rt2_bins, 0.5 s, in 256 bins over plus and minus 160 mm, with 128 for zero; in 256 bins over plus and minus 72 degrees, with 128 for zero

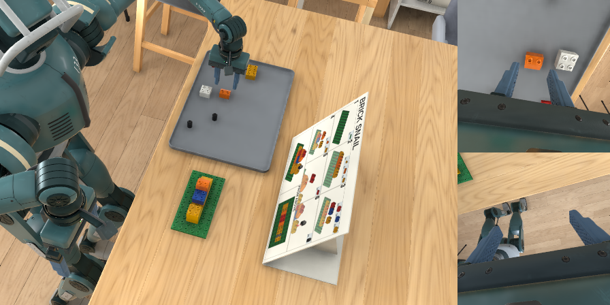R 325 -354 326, 0 0 -100, 0 -100 0, 110. L 420 379 60, 0 -1 -100, -100 1 0, 47. Base. Camera 645 -718 1241, -10 58 -81, 96 28 8

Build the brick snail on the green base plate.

0 128 128 128 128 128 128 0 128 128 113 128 128 132 147 128 128 128
